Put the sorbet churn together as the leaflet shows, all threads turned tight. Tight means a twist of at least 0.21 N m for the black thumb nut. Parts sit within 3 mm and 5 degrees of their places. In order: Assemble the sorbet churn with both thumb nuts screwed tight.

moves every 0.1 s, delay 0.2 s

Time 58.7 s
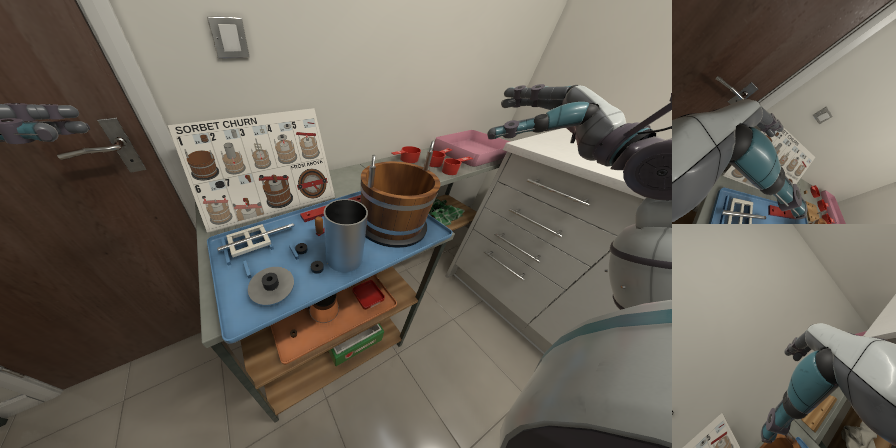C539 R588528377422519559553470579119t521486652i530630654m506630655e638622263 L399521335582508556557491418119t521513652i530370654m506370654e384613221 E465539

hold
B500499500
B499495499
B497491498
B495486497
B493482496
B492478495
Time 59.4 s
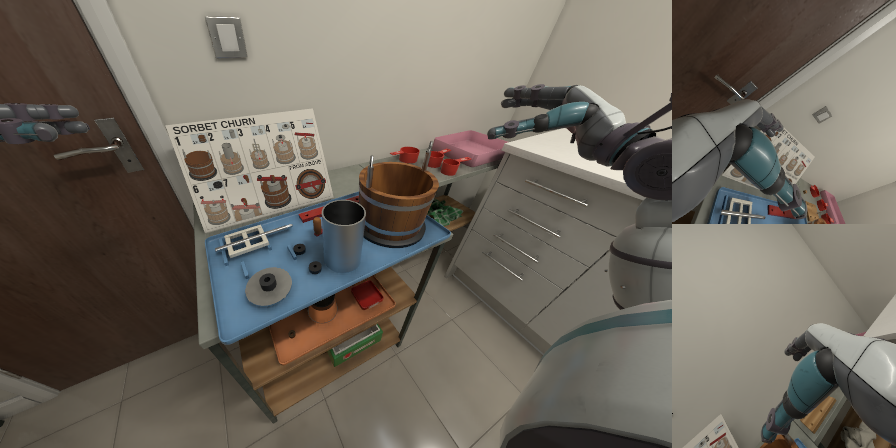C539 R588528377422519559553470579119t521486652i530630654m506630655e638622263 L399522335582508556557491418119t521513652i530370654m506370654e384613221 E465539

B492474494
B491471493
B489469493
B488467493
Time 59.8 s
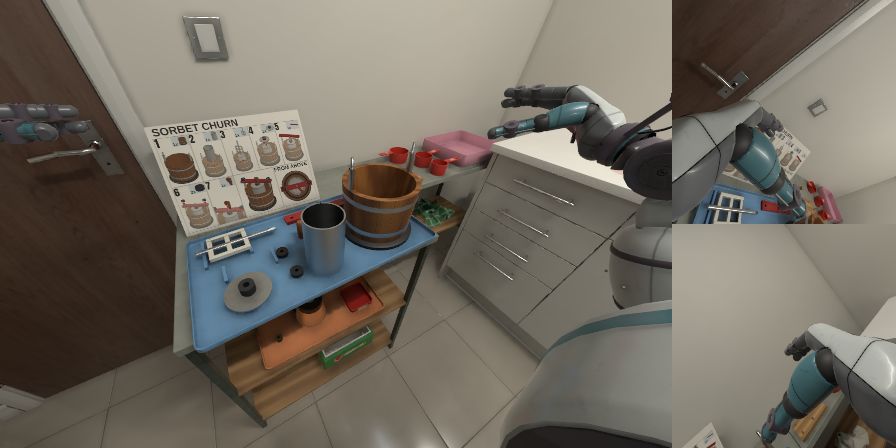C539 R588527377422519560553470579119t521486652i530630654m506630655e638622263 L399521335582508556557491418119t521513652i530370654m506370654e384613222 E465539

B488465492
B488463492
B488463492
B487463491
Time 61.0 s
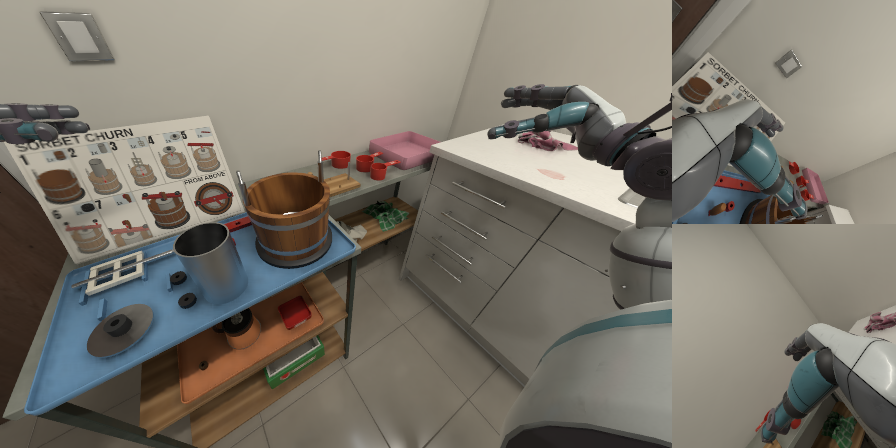C539 R588528377422519559553470579119t521486652i530630654m506630655e638622262 L399521335582508556557491418119t521513652i530370654m506370654e384613221 E465540

B495486497
B497490498
B498494499
hold
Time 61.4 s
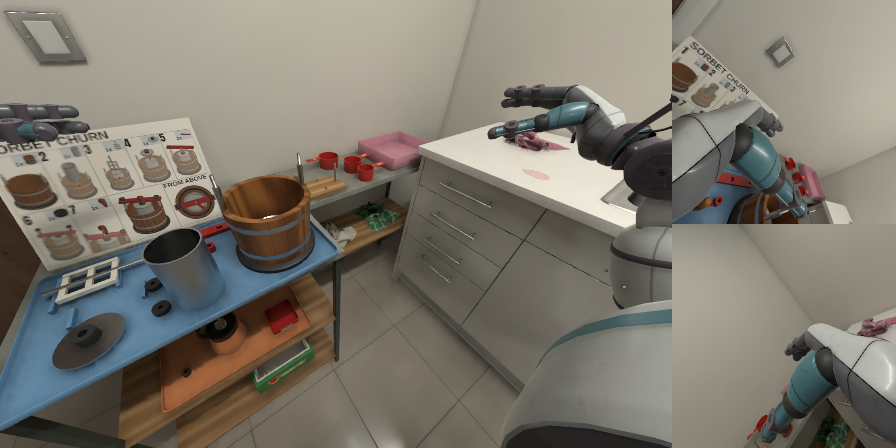C539 R588528377422519559553470579119t521486652i530630654m506630655e638622262 L399521335582508556557491418119t521513652i530370654m506370654e384613221 E465540

hold
hold
hold
hold
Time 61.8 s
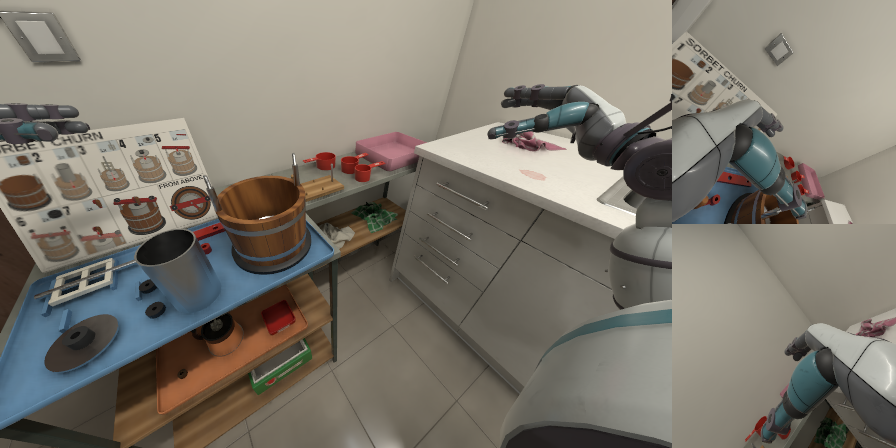C539 R588528377422519559553470579119t521486652i530630654m506630655e638622263 L399521335582508556557491418119t521513652i530370654m506370654e384613221 E465539

hold
R500496500e499498501 L500496500e498495497
R500490499e497494503 L500490499e495487494
R500484499e497489504 L500483498e494480492
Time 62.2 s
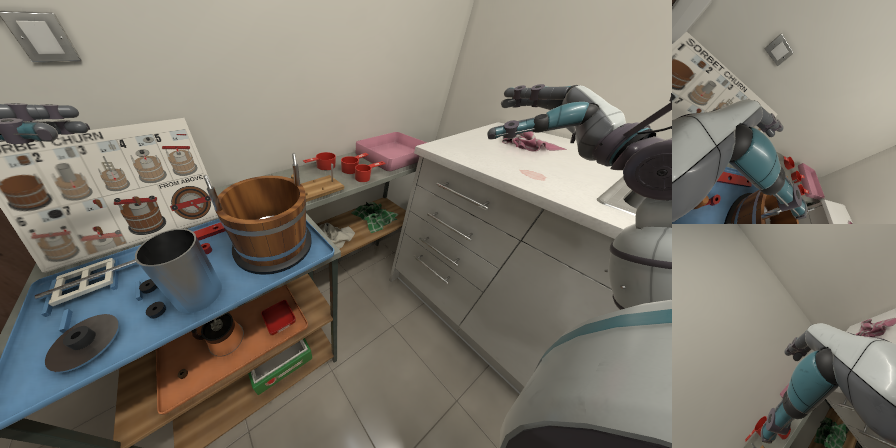C539 R588528377422519559553470579119t521486652i530630654m506630655e638622263 L399521335582508556557491418119t521513652i530370654m506370654e384613221 E465539

R501479499e498484505 L500478499e494475492
R501474500e499480508 L500474500e493471494
R500473500500500500500e500479509 L500473500e494471495
R499476500e499481506 L500477500e496475495
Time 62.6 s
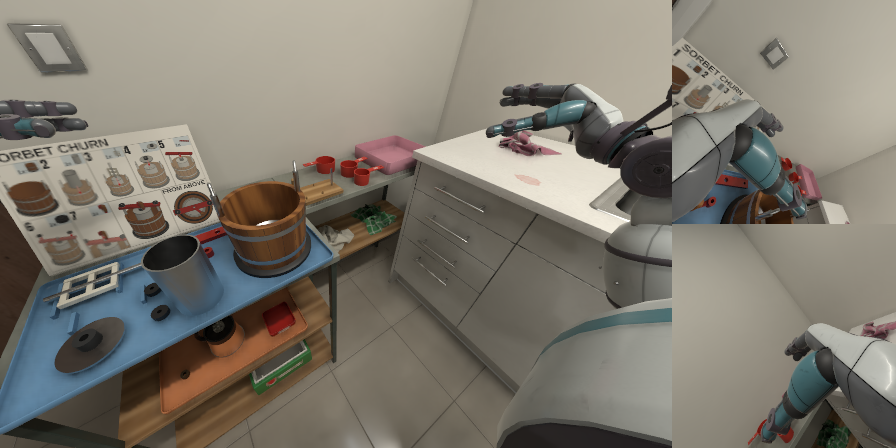C539 R587527378422518559553470579119t521486652i530630654m506630655e636623266 L399520336582508556557492418119t521513652i530370654m506370654e381611220 E465539

R500479500e498483503 L500480500e498477495
R500480500e497483502 L500480500e499478495
R500479500e498482503 L500478500501500501500e499476496
R500477500e498481505 L500477500e498475496
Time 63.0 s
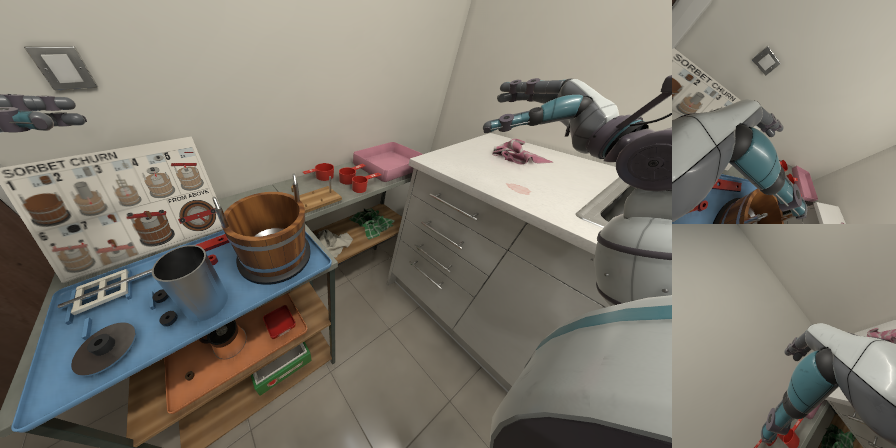C539 R586525380422518559553470579119t521486652i530630654m506630655e634623271 L398519337582508556557491418119t521513652i530370654m506370654e378608220 E465539

R500478500e497482504 L500478500e498476496
R500478500e497482504 L499478500e498476496
R500479500e497482504 L499479500e499476496
R499480500e496483503 L500481500e499477495
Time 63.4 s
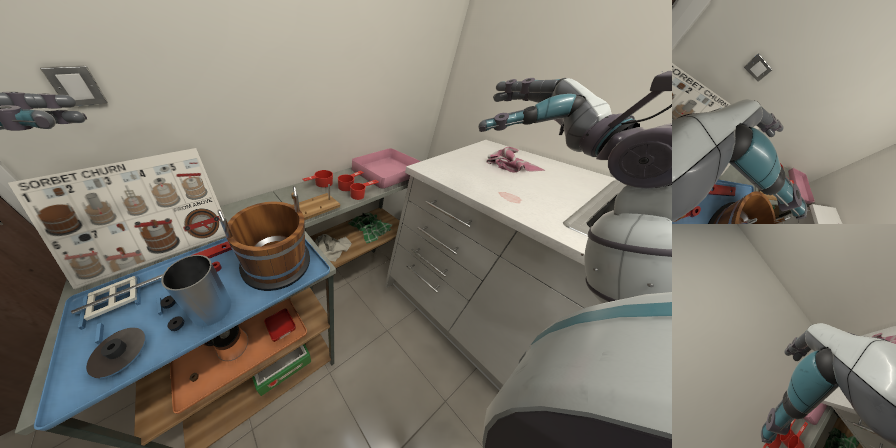C539 R584526382422518559553470579119t521486652i530630654m506630655e632625275 L396519339582509556557493418119t521513652i530370654m506370654e376607220 E465539

R499483500e494485502 L500484500e500478493
R500487501e492488499 L499489500499500499500e501481491
R500494501e494493499 L499496501e501489493
Re498499500 L499501501e500497496
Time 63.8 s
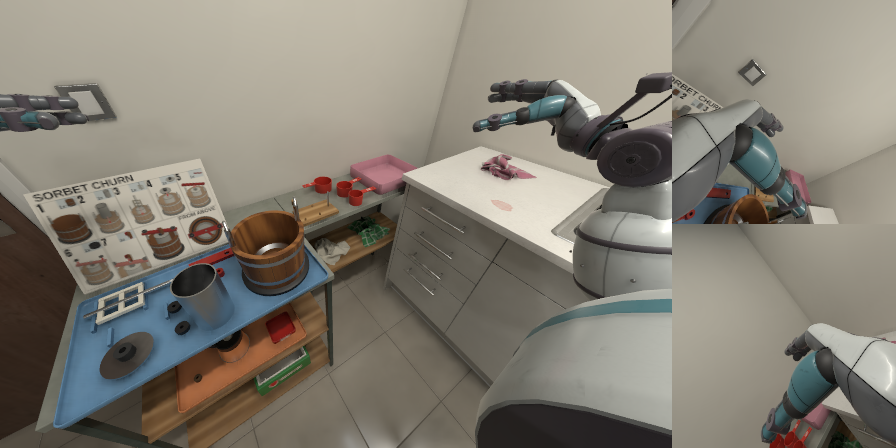C539 R583527384422518559553470579119t521486652i530630654m506630655e629627278 L395520341582509556557493418119t521513652i530370654m506370654e374607220 E465539

L500502501
R500499500
hold
hold
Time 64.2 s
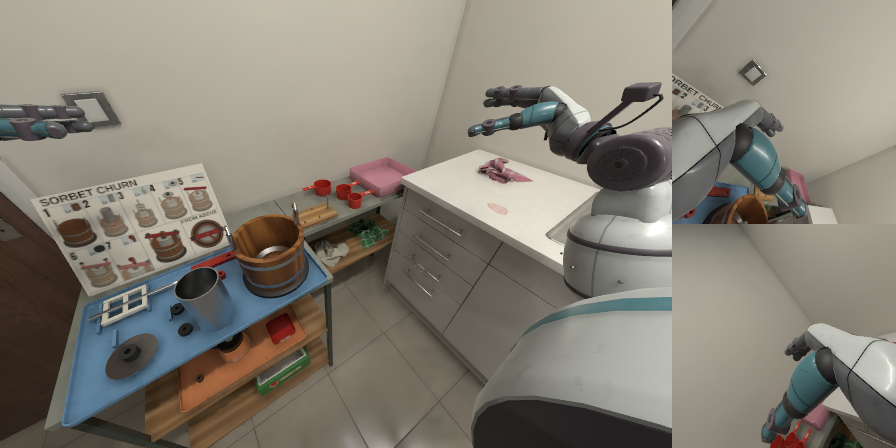C539 R582529385422518559553470579119t521486652i530630654m506630655e626629279 L394523343582508556557491418119t521513652i530370654m506370654e373608219 E465539

E510501
E534503
E568505
E600507
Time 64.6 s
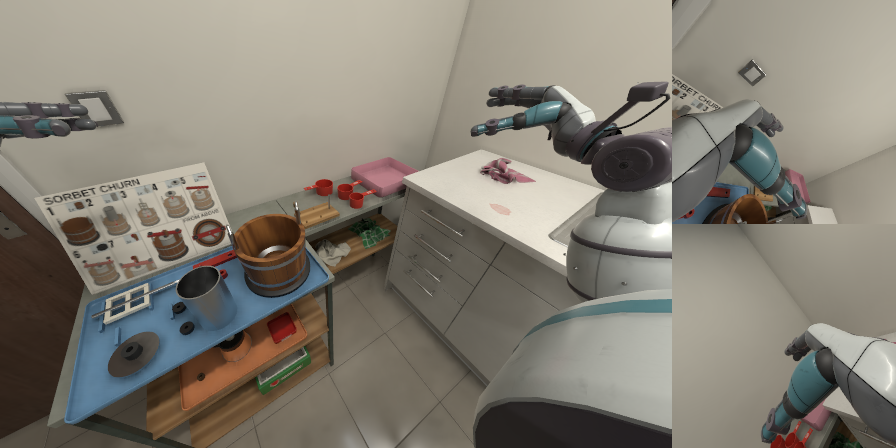C539 R585529384423518561555470578119t521486652i530630654m506630655e627629276 L396523345583508554555491417119t521513652i530370654m506370654e373607221 E466540

E620509
E623509
E608508
E578506
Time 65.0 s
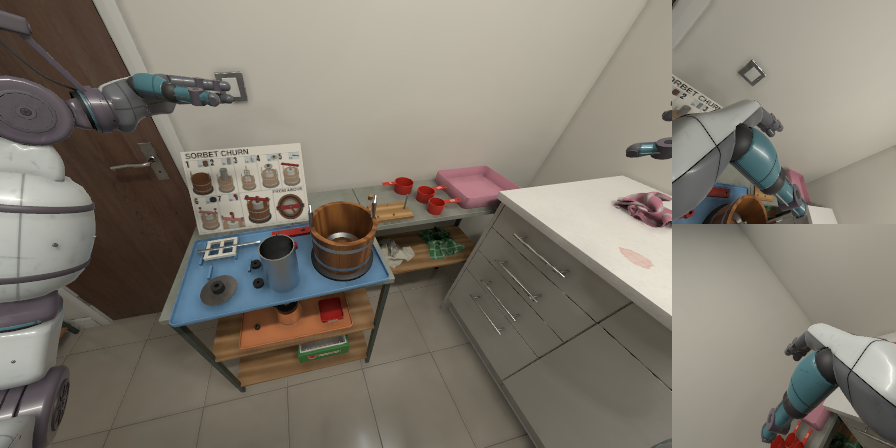C541 R640528336455518587582470549119t521486652i530630654m506630655e635628221 L452522378598508516516491402119t521513652i530370654m506370654e380607274 E490541

hold
hold
hold
hold
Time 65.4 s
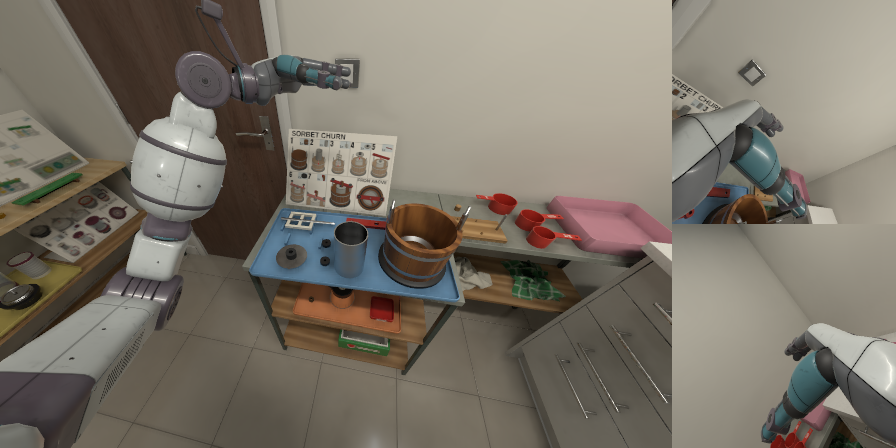C542 R667528285485518597593470520119t521486652i530630654m506630655e625628178 L502522386598508483484491402119t521513652i530370654m506370654e401606311 E509543

hold
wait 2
L500502499500502502500
L501505498501505505500
L501508497502507508500
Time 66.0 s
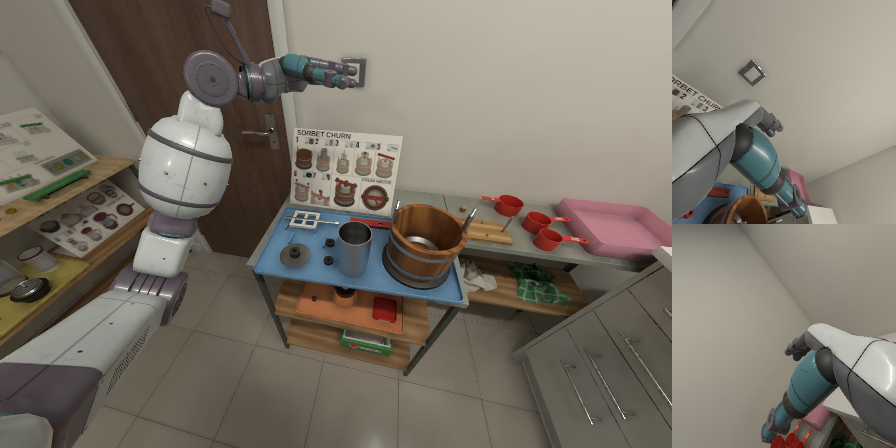C542 R668528283486518597594470519119t521486652i530630654m506630655e624628177 L504522386598509481482491402119t521513652i530370654m506370654e402606312 E510543

L501511495503510510500
L501517492505515515500
L503521490507520519500
L504523489509522521500
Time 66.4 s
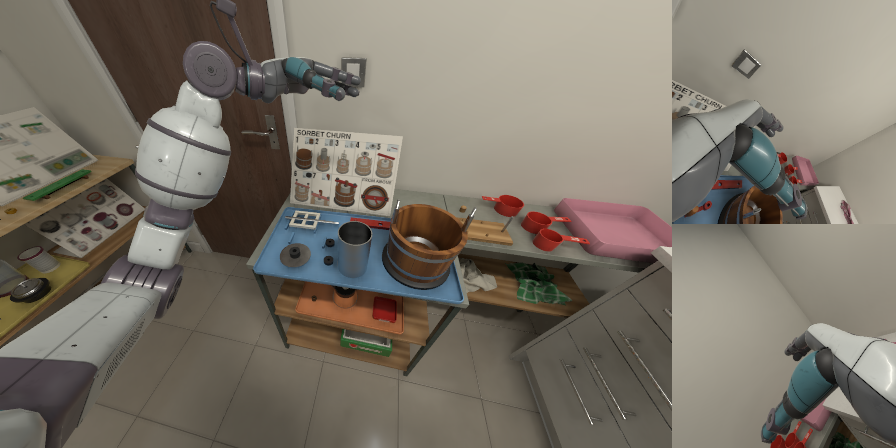C542 R668528283486518597594470519119t521486652i530630654m506630655e624628177 L504527383593522469471492405119t521514652i530370654m506370654e400602314 E510543

L505525488511523521500
L505525487513523520500
L505525486515523518500
L505525485517523517500
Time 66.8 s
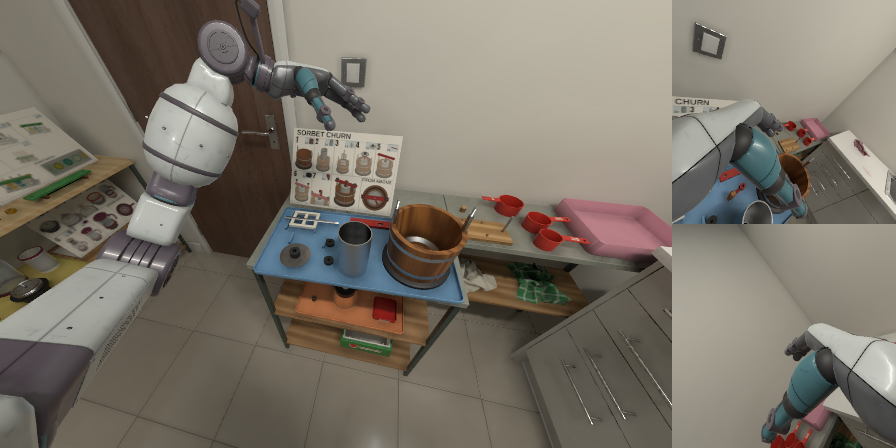C542 R668528283486518597594470519119t521486652i530630654m506630655e624628177 L505539377567553448443492418119t521514652i530370654m506370654e400591321 E510543

L506525485518523516500
L506524484519523514500
L506525483520523512500
L505526482521523511500
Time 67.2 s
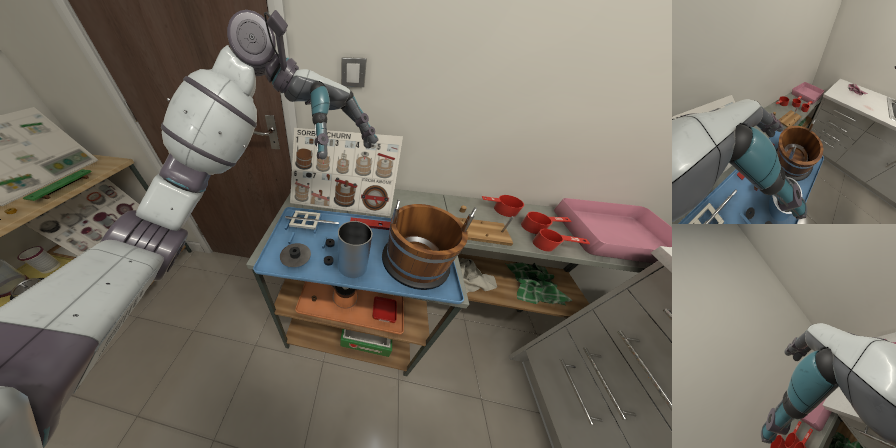C542 R668528283486518597594470519119t521486652i530630654m506630655e624628177 L506551370533579448420494440119t521514652i530370654m506370654e404584326 E510543

L504527482521522509500
L504527481522523506500
L503527481522523505500
L502528480522523503500
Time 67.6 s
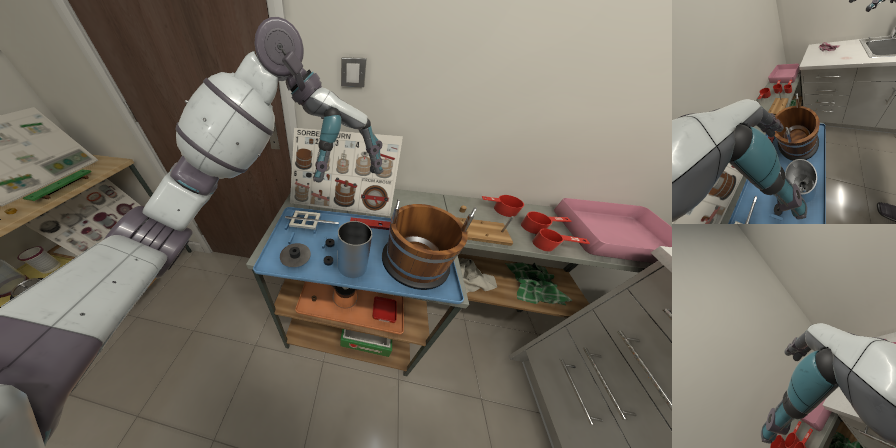C542 R668528283486518597594470519119t521486652i530630654m506630655e624628177 L507564363505595471405496469119t521514652i530370654m506370654e406582328 E510543

L502528480522523501500
L501529480522523498500
L500529481522522496500
L499528482521521495500
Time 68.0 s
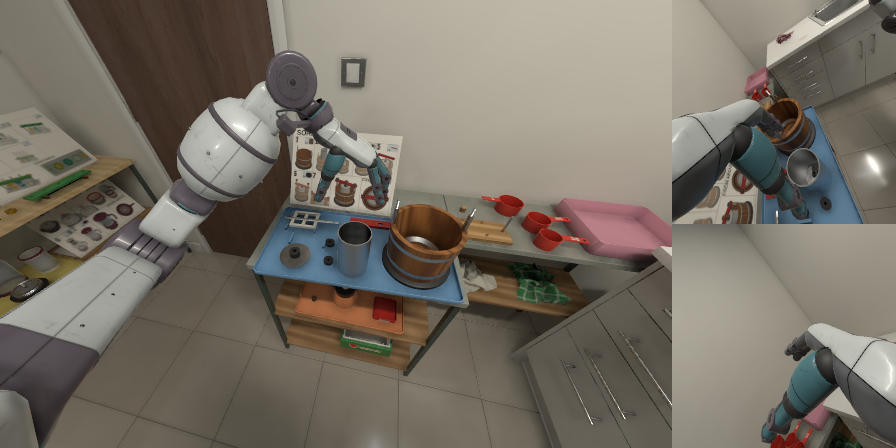C542 R668528283486518597594470519119t521486652i530630654m506630655e624628177 L508576356497600505400497503119t521514652i530370654m506370654e403588324 E510543

L499525484518519495500
L499518488512514495500
L499512493508509496500
L500508496505507497500
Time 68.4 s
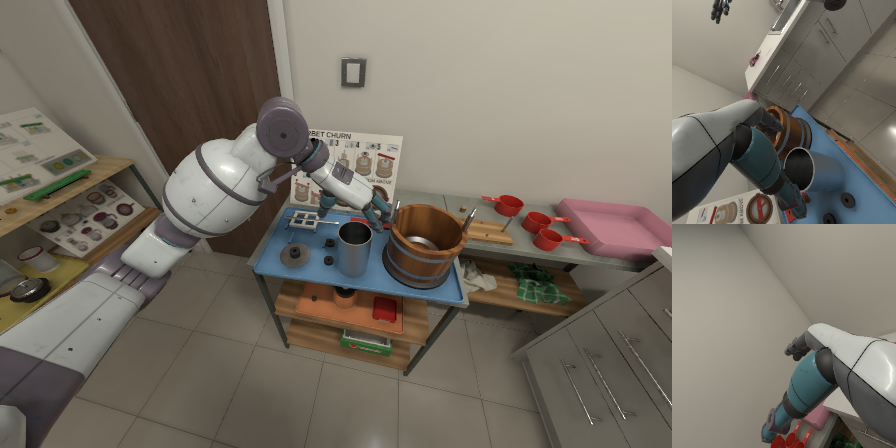C542 R668528283486518597594470519119t521486652i530630654m506630655e624628177 L509587350510594534405499532119t521514652i530370654m506370654e394597314 E510543

L500507497503505498500
L500504498502503499500
hold
hold
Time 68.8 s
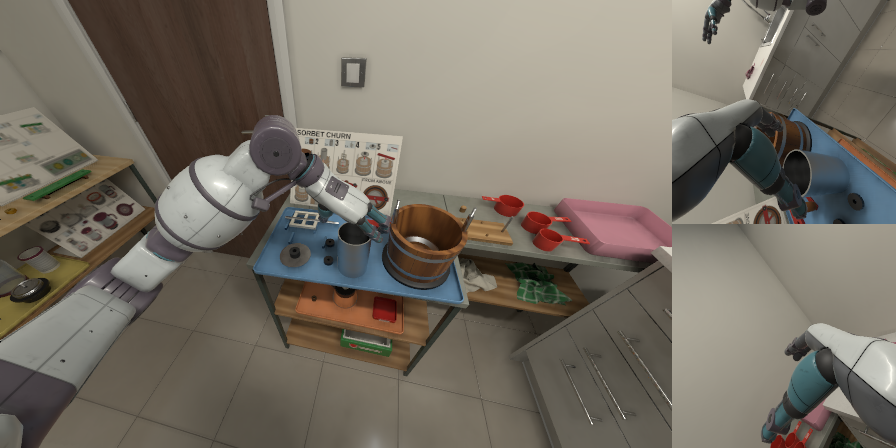C542 R668528283486518597594470519119t521486652i530630654m506630655e624628177 L509591349517590539408500540119t521514652i530370654m506370654e390601309 E510543

hold
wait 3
L502509505
L504519511
L506526514
